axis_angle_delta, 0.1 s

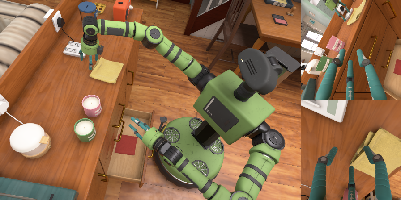R 476 -619 636, 12 -10 -99, -98 -16 -10, 72. L 472 -200 626, 13 -97 -21, -91 -4 -41, 34. Camera 713 75 1383, -41 -37 -83, -79 59 13

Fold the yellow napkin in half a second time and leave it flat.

right position: -0.4 -0.8 -1.8; rotation: -0.27 -0.17 0.95 6.3
left position: 0.0 0.0 0.0
